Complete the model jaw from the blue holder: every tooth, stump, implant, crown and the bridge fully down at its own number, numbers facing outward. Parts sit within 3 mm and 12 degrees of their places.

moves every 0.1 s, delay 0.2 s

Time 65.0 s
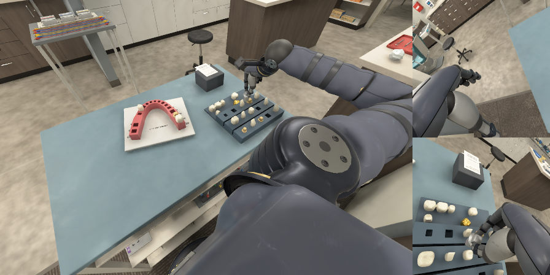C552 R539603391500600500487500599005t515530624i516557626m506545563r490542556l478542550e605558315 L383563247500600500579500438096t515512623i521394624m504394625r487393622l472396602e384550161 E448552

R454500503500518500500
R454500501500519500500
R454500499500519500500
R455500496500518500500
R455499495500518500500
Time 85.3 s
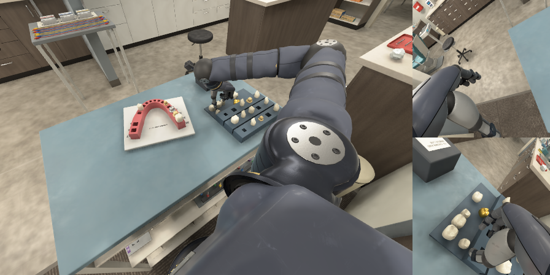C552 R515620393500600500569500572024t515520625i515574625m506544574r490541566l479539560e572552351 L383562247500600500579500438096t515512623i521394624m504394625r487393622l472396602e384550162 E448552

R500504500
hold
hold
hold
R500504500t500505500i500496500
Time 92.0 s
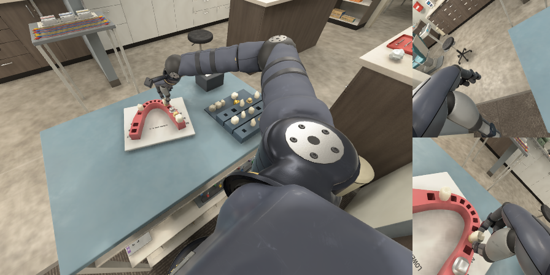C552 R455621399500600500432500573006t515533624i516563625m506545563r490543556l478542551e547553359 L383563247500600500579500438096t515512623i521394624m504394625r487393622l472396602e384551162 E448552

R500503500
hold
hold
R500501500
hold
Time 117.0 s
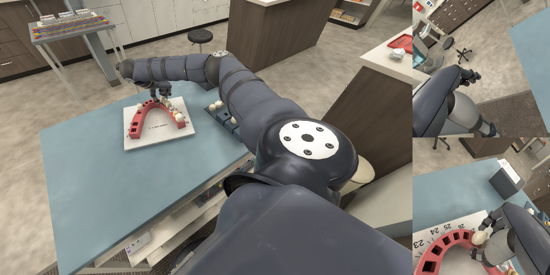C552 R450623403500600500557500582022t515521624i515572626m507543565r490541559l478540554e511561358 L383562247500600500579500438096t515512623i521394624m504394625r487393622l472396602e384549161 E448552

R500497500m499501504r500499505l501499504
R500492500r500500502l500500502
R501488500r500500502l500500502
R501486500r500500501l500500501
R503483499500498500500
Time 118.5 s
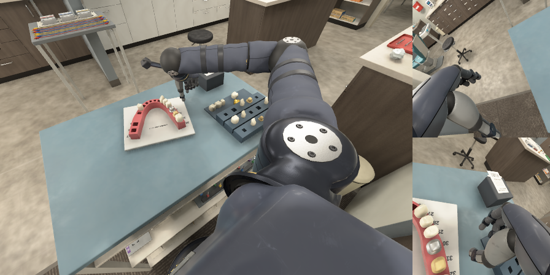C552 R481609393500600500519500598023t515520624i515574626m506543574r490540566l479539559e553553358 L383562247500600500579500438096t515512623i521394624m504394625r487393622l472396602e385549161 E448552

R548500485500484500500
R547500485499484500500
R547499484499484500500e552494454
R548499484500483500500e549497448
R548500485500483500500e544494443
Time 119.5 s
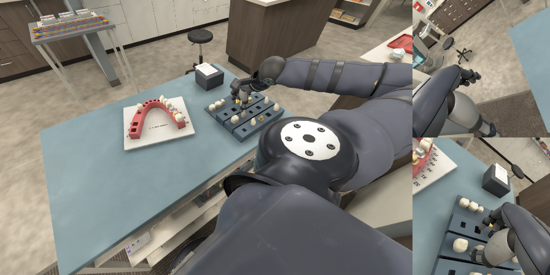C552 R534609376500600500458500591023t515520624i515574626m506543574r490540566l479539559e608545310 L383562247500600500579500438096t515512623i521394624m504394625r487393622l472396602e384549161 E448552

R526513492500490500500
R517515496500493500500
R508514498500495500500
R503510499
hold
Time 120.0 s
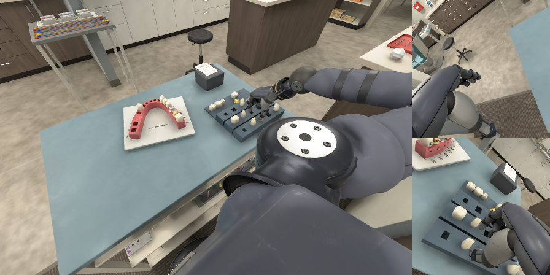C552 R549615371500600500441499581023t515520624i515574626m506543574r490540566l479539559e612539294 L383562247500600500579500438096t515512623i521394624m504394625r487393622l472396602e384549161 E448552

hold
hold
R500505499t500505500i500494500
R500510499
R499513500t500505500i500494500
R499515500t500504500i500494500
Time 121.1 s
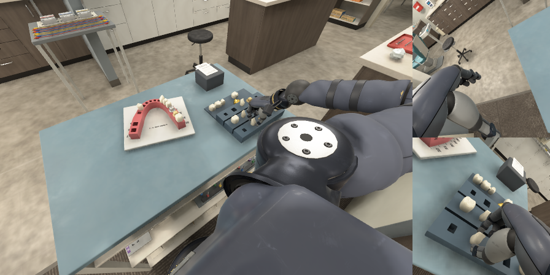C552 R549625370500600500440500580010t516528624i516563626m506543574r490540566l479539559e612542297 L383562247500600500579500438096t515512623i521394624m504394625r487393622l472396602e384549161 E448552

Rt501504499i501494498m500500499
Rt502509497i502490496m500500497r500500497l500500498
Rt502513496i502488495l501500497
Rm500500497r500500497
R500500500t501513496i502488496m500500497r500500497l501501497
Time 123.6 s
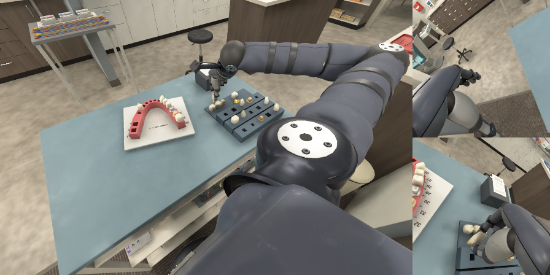C552 R506602385500600499478501598007t515530624i516559626m506545563r490542556l478542551e589548338 L383562247500600500579500438096t515512623i521394624m504394625r487393622l472396602e384549161 E448552

R451500516500511500500
R450500516500511500500
R450500516501512500500e439506520
R451500516501512499500
R451500516501511500500
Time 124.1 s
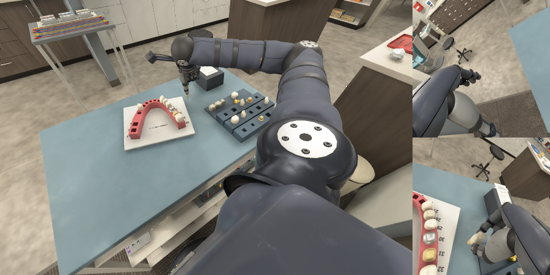C552 R478602394500600499501501600007t515530624i516559626m506545563r490542556l478542551e558555356 L383562247500600500579500438096t515512623i521394624m504394625r487393622l472396602e384549161 E448552

R453502515501511500500
R457504514500510500500
R466510512500508500500
R476515509501506500500
R489519504501504500500
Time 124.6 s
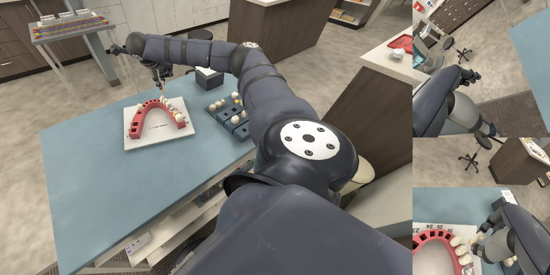C552 R452603403500600499523501597007t515530624i516559626m506545563r490542556l478542551e525557360 L383562247500600500579500438096t515512623i521394624m504394625r487393622l472396602e385549161 E448552

R498521501
R501518501e502505499
R501513500501499501500e503503500
R500507500e503502500
R500502500500500500500
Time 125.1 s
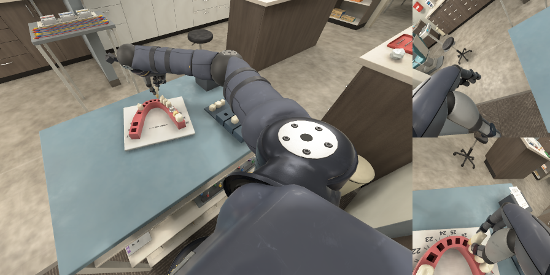C552 R445613405501600499529500596007t515530624i516559626m506545563r490542556l478542551e515561358 L383562247500600500579500438096t515512623i521394624m504394625r487393622l472396602e384549161 E448552

R500499500
hold
Rt502512497i502489496r499501500
R501502500t502515496i502486495
R501505500t502516496
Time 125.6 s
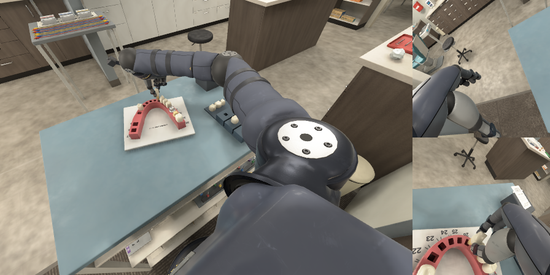C552 R445615405500600500529500596007t515530624i516559626m506545563r490542556l478542551e516562358 L383562247500600500579500438096t515512623i521394624m504394625r487393622l472396602e385549161 E448552

R500506500
R500505500i503485495
R500505500
R500505500
R500506500
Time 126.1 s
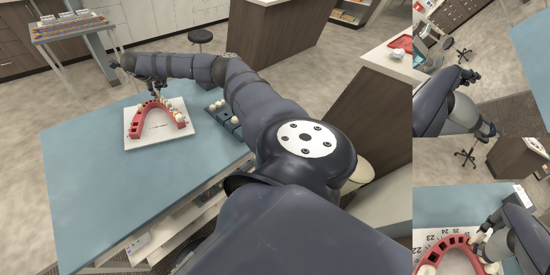C552 R445617406500600500529500596006t516530625i516559626m506545563r490543556l478542551e516563358 L383562247500600500579500438096t515512623i521394624m504394625r487393622l472396602e385549161 E448552

R500506500
R500505500
R500505500
R500505499
R500505499
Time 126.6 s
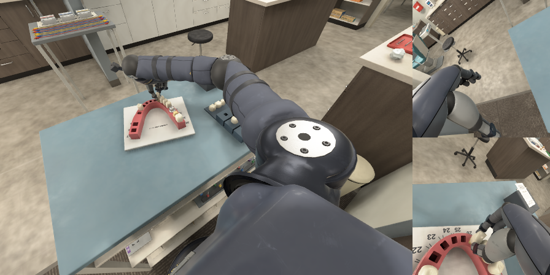C552 R445620406500600500529500596006t516531625i517559626m506545563r490543556l478542551e515564358 L383562247500600500579500438096t515512623i521394624m504394625r487393622l472396602e385549161 E448552

R500505500
R500505500
R500503500
hold
hold
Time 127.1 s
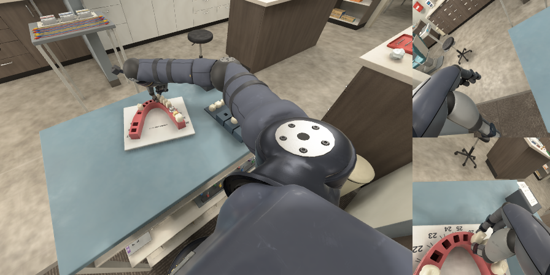C552 R445623406500600500528500596006t516531625i517559626m506545563r490543556l478542551e515565358 L383562247500600500579500438096t515512623i521394624m504394625r487393622l472396602e384549161 E448552

R500501501
hold
R500501500
hold
R500500500
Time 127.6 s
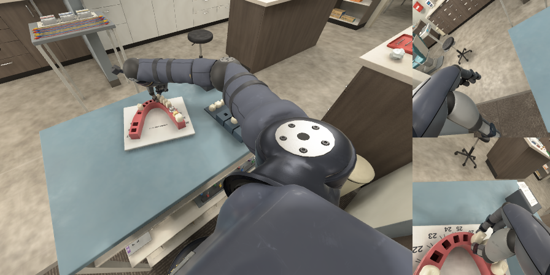C552 R445622406500600500528500596006t516530625i517559626m506545562r490543556l478542551e515565358 L383562247500600500579500438096t515512623i521394624m504394625r487393622l472396602e384549161 E448552

Rt503515495
hold
hold
Rt502514496i501485495
Rt501507499i500493498
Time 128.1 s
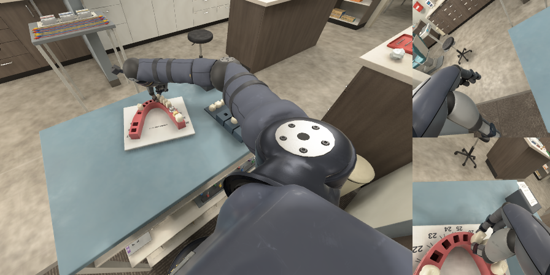C552 R445622406500600500529500596006t516531624i517559626m506545562r490543556l478542551e515565358 L383562247500600500579500438096t515512623i521394624m504394625r487393622l472396602e384549161 E448552

Rt499500500i501500500
Rt500498500i501502500
Rt500498500i501503500
Rt501497500i500504500
Rt500492500i499510500m500499503r500499502l500499502
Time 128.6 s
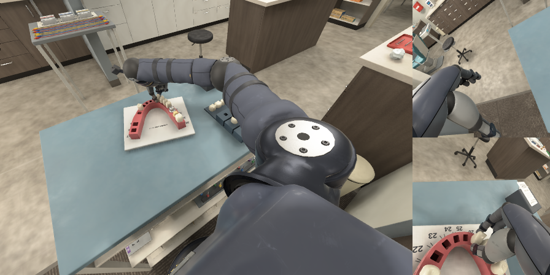C552 R445622406500600500529500596009t516528625i517561626m506545562r490543556l478542551e515565358 L383562247500600500579500438096t515512623i521394624m504394625r487393622l472396602e384549161 E448552

Rt500491500i499512499m500499506r500497504l500499503
Rt499495500i499509499m500500507r500498506l501498506
Ri499504499m500500506r500499504l501499504
Rm500500506l500500503
Rr500500502l500500502
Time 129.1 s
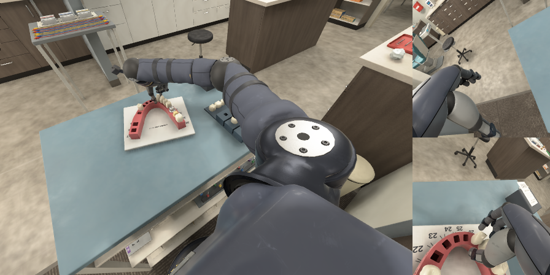C552 R445622406500600500528500596023t516520625i516573625m506544569r490540561l478540555e515565358 L383562247500600500579500438096t515512623i521394624m504394625r487393622l472396602e385549161 E448552

hold
R500498500m500500501r500500502
R501494500r500500502l501500501
R501488500r500500502
R501484500
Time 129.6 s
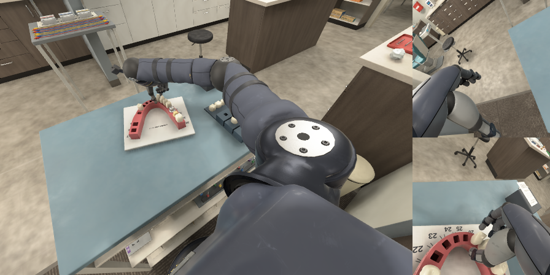C552 R445622406500600500529500596023t515521625i515574625m506544574r490540564l478540558e515565358 L383562247500600500579500438096t515512623i521394624m504394625r487393622l472396602e385549161 E448552

R506481500500498500500l500499501
R513478500500495500500
R526480500500493500500
R539486500500491500500
R548492500499490500500
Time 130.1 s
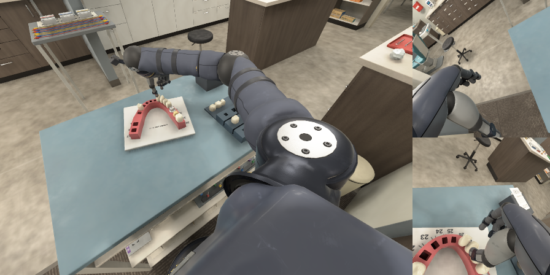C552 R449612406500600500523500597023t515521625i515574625m506544574r490540566l478539559e520562359 L383562247500600500579500438096t515512623i521394624m504394625r487393622l472396602e385549161 E448552

R552497499499490500500
R553499499500489500500e559488492
R552499499500489500500
R552500500499489500500
R553501500499489500500
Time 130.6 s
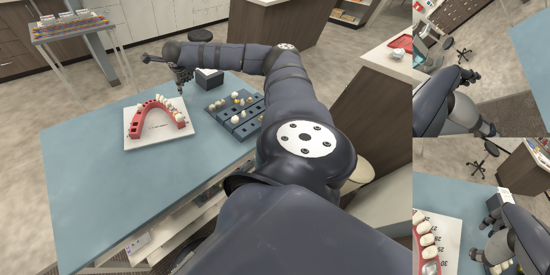C552 R476609405500600501504499600023t515521625i515574625m506544574r490540566l478539559e550557358 L383562247500600500579500438096t515512623i521394624m504394625r487393622l472396602e384549161 E448552

R553500500500489500500
R553499499500489500500
R553499499499490500500
R553500500499490500500
R552500500500489500500
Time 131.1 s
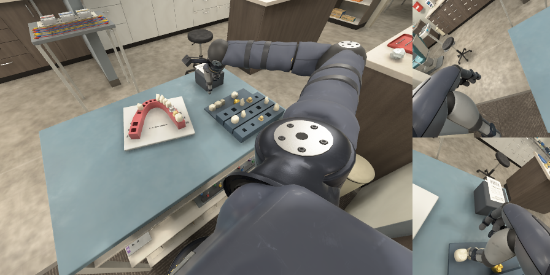C552 R506609405500600500483500599023t515521625i515574625m506544574r490540566l478539559e579550345 L383562247500600500579500438096t515512623i521394624m504394625r487393622l472396602e384549161 E448552

R553500500500489500500
R553500500500489500500
R553500499500489500500e522490469
R553500499500489500500e519495471
R553499500500489500500e515498475
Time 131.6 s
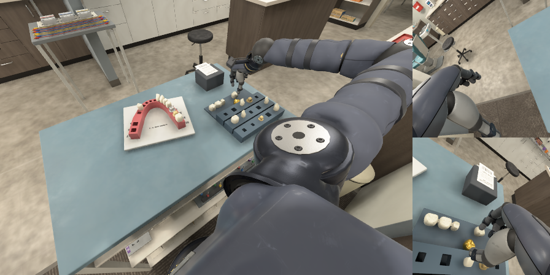C552 R535609405501600500463500593023t515521625i515574625m506544574r490540566l478539559e597542328 L383562247500600500579500438096t515512623i521394624m504394625r487393622l472396602e384549161 E448552

R551501500500490500500e512503479
R548504500500490500500e510510483
R540509500499491500500
R530514499499492500500
R519516499500494499500
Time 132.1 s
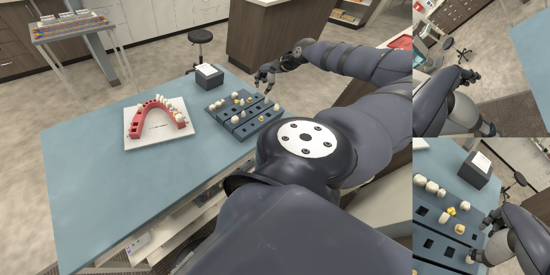C552 R563610405500600500446500584023t515521625i515574625m506544574r490540566l478539559e606543315 L383562247500600500579500438096t515512623i521394624m504394625r487393622l472396602e384549161 E448552

R509514500
R502509500500499500500
R500503500500499500500
hold
hold
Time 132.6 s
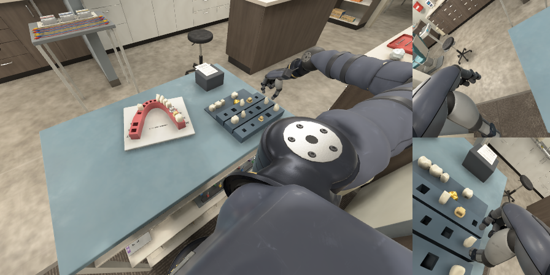C552 R571617405500600500440500580023t515521625i515574625m506544574r490540566l478539559e606548313 L383562247500600500579500438096t515512623i521394624m504394625r487393622l472396602e385549161 E448552

R500501500t500502500
R500505500t500506500i500496500
R500509499
R500513499t500506500i500496500
R500515500t500505500i500496500
R500514500t499505500i499496500
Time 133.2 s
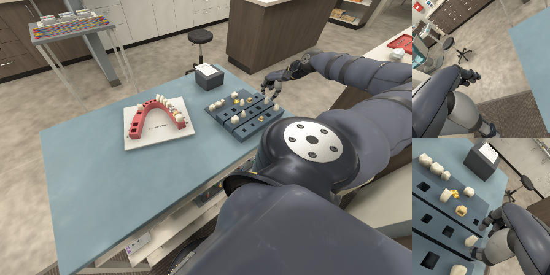C552 R571619405500600500439500580017t516525625i515571625m506544574r490540566l478539559e606549314 L383562247500600500579500438096t515512623i521394624m504394625r487393622l472396602e385549161 E448552

R500511500t499505500i499496500
R500506500t500505500i500495500
Rt500505500i500495500
Rt500501500i501495500
Ri501495500
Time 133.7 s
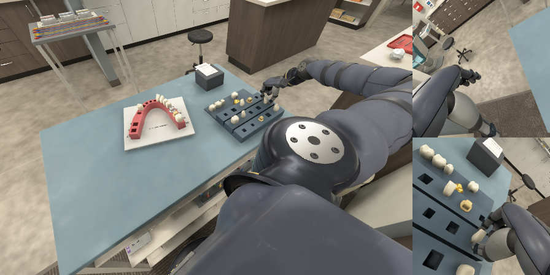C552 R571626405500600500439500580008t515532625i515566625m506544574r490540566l478539559e605551315 L383562247500600500579500438096t515512623i521394624m504394625r487393622l472396602e384549161 E448552

Rt500505498i500497499
Rt501511497i501494498m500500498r500500499l501500499
Rt501515495i501491496m500500497r500500497l501500497
Ri502489497
R499499500t501512496i501490497m500500497r500500497
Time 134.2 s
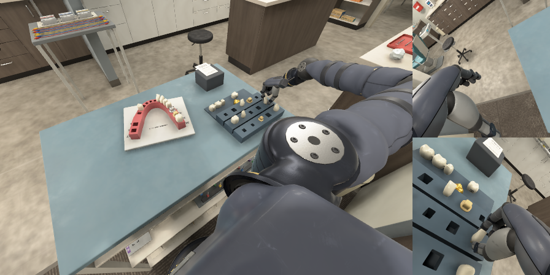C552 R571626405500600500439500580005t515533625i515562625m506544574r490540566l478539559e606550315 L383562247500600500579500438096t515512623i521394624m504394625r487393622l472396602e385549161 E448552

R499495500t501511497m500500497r500500497l501501497
R500490500t501510497i501490497m500500497
R500486500i501491497m500500497r500500497
R500484500t501509497m500500497r500501497l500500498
R500482500m500500497l500500498
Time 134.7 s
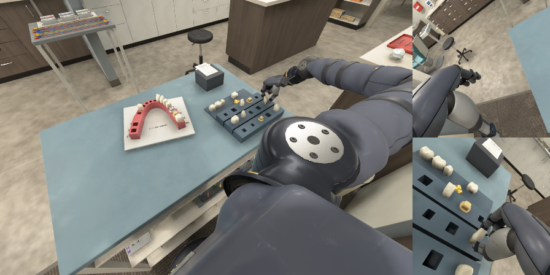C552 R571624405500600500439500580003t515535624i515562625m506544569r490540561l479540555e606550315 L383562247500600500579500438096t515512623i521394624m504394625r487393622l472396602e384549161 E448552

R499480500500501500500t501509498m500500497r500501497l500500498
R494475500500502500500m500500497r500501498l500501498
R488471500500503500500i501492498m500501498
R476471500500504500500
R463476500500505500500m500501499r500501499l500501500
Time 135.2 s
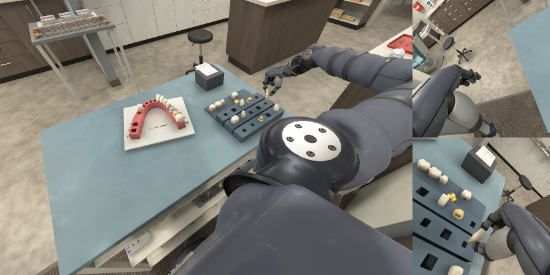C552 R569612405500600500441500580004t515534625i515562625m507544564r490541557l479540552e606546313 L383562247500600500579500438096t515512623i521394624m504394625r487393622l472396602e384549161 E448552

R454486500500505500500
R449494501500505500500e490495518
R448499501500505500500
R449500500500505501500
R449500500500505501500
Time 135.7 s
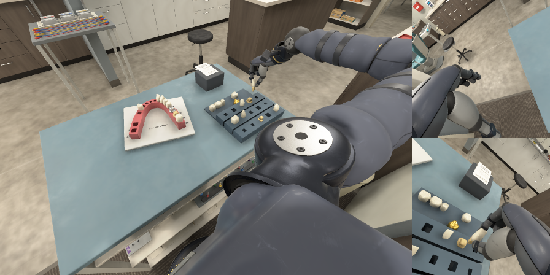C552 R549602405501600500448500585004t515535625i515563625m507545563r490542556l478542551e603540318 L383562247500600500579500438096t515512623i521394624m504394625r487393622l472396602e385549161 E448552

R448500500500505500500
R448500500500505500500
R449500500500505500500
R449500501500505500500
R448500501500505500500
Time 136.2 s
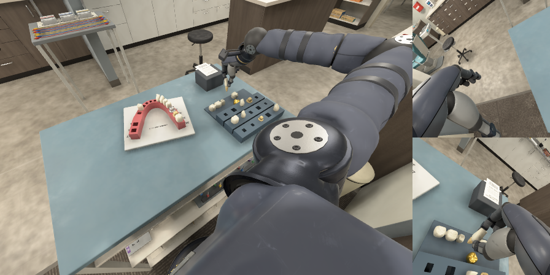C552 R520602405500600500456500590004t515535625i515563625m507545563r490542556l478542551e593543333 L383562247500600500579500438096t515512623i521394624m504394625r487393622l472396602e384549161 E448552

R448500500500505500500
R449499500500505500500
R449499500501505500500
R448500500501505500500
R449501500500505500500e453512519
